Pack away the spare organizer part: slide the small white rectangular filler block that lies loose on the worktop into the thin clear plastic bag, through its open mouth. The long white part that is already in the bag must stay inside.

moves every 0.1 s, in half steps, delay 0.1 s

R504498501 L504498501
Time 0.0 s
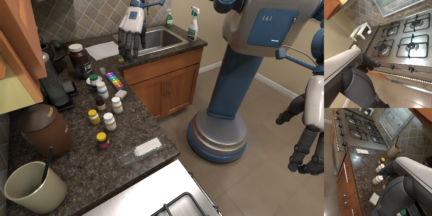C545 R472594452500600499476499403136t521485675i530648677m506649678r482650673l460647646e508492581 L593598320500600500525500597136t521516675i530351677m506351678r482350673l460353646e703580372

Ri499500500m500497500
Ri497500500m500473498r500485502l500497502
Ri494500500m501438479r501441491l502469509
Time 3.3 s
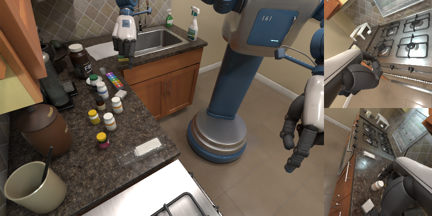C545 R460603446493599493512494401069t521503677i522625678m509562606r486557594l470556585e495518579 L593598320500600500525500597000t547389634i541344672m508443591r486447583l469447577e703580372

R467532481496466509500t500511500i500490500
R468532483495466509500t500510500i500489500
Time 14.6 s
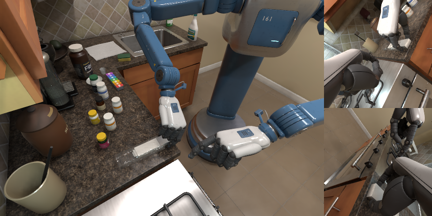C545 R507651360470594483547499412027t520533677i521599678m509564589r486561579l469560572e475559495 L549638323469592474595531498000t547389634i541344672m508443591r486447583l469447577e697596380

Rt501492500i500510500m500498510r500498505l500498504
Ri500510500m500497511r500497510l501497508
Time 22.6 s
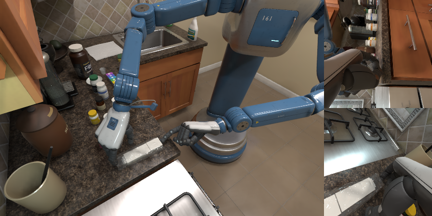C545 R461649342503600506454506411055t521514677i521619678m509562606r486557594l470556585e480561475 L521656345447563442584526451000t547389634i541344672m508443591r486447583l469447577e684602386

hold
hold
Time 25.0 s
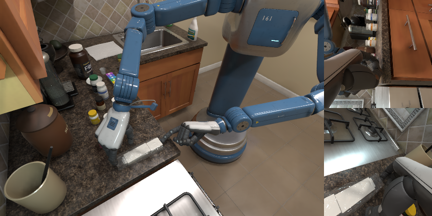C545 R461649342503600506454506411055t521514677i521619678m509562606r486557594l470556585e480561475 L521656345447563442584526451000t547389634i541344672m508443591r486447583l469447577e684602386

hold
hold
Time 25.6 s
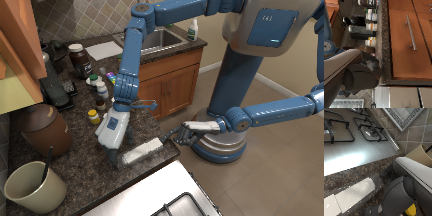C545 R461649342503600506454506411055t521514677i521619678m509562606r486557594l470556585e480561475 L521656345447563442584526451000t547389634i541344672m508443591r486447583l469447577e684602386

hold
hold
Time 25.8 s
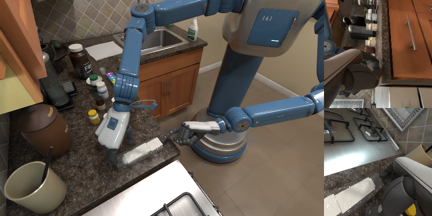C545 R461649342503600506454506411055t521514677i521619678m509562606r486557594l470556585e480561475 L521656345447563442584526451000t547389634i541344672m508443591r486447583l469447577e684602386

hold
hold
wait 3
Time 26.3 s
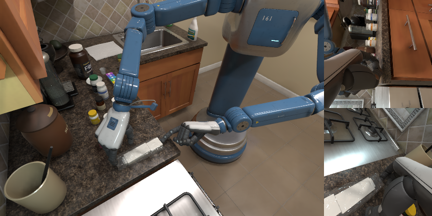C545 R461649342503600506454506411055t521514677i521619678m509562606r486557594l470556585e480561475 L521656345447563442584526451000t547389634i541344672m508443591r486447583l469447577e684602386

hold
hold
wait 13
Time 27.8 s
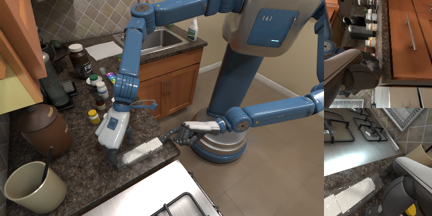C545 R461649342503600506454506411055t521514677i521619678m509562606r486557594l470556585e480561475 L521656345447563442584526451000t547389634i541344672m508443591r486447583l469447577e684602386

hold
hold
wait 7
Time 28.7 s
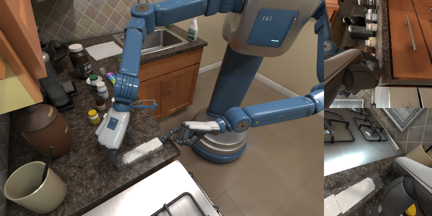C545 R461649342503600506454506411055t521514677i521619678m509562606r486557594l470556585e480561475 L521656345447563442584526451000t547389634i541344672m508443591r486447583l469447577e684602386

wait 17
L499496502
L496496500
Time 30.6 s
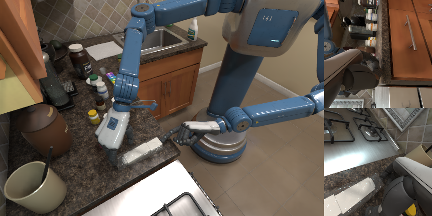C545 R461649342503600506454506411055t521514677i521619678m509562606r486557594l470556585e480561475 L521656345447563442584526451000t547389634i541344672m508443591r486447583l469447577e683602386

L492496499
L493498502
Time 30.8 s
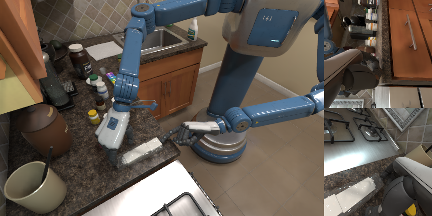C545 R461649342503600506454506411055t521514677i521619678m509562606r486557594l470556585e480561475 L520656345447563442584525451000t547389634i541344672m508443591r486447583l469447577e682601386

L494498500
L496498500
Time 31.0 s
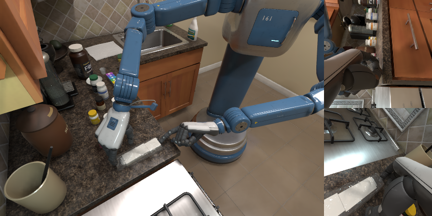C545 R461649342503600506454506411055t521514677i521619678m509562606r486557594l470556585e480561475 L519656345447563443584526451000t547389634i541344672m508443591r486447583l469447577e681600385

L496496499
L496496500
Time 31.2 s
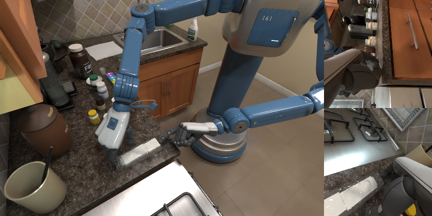C545 R461649342503600506454506411055t521514677i521619678m509562606r486557594l470556585e480561475 L518656344447563443584526451000t547389634i541344672m508443591r486447583l469447577e680599385

hold
R503496503
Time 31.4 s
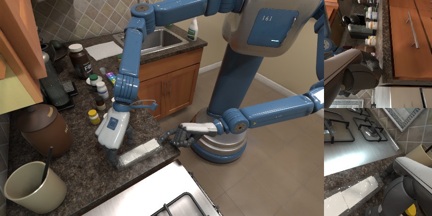C545 R461649342503600506454506411055t521514677i521619678m509562606r486557594l470556585e480561475 L517656343447563442584526451000t547389634i541344672m508443591r486447583l469447577e679598385

R507496505 L509496510
R511496506 L517496513
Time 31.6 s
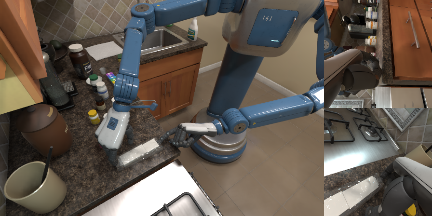C545 R461648342503600506454506411055t521514677i521619678m509562606r486557594l470556585e480561476 L517656343447563442584525451000t547389634i541344672m508443591r486447583l469447577e679599385

R514496508 L520498514
R512496507 L521498512
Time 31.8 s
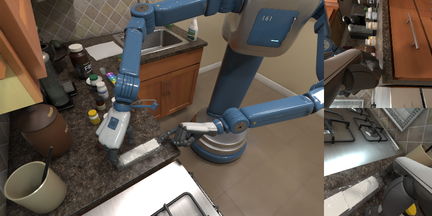C545 R462648342503600506454506411055t521514677i521619678m509562606r486557594l470556585e480561476 L519656344447563442584525451000t547389634i541344672m508443591r486447583l469447577e682601386

R512498507 L520500514
R512498509 L520498514
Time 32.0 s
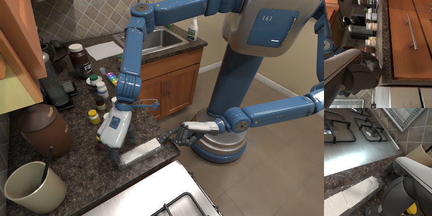C545 R463648343503600506454506411055t521514677i521619678m509562606r486557594l470556585e480561477 L521656345448563442584525451000t547389634i541344672m508443591r486447583l469447577e684603386

R512498509 L518496513
R510496508e502496488 L521498512
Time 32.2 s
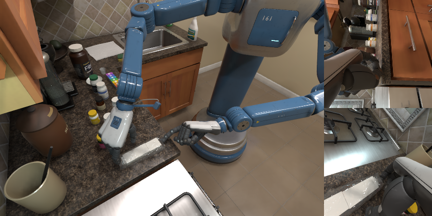C545 R464649343503600506454506411055t521514677i521619678m509562606r486557594l470556585e480561477 L522656346447563442584526451000t547389634i541344672m508443591r486447583l469447577e686604386

R512496507 L518496513
R513494505 L521496512
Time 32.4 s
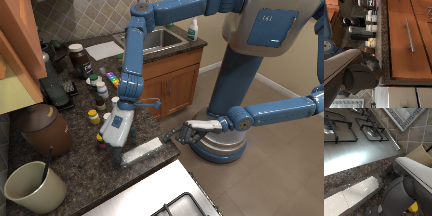C545 R465649344503600506454506411055t521514677i521619678m509562606r486557594l470556585e479560478 L524656347447563442584526451000t547389634i541344672m508443591r486447583l469447577e688606387

R512496507 L521498512
R512496507 L519500512
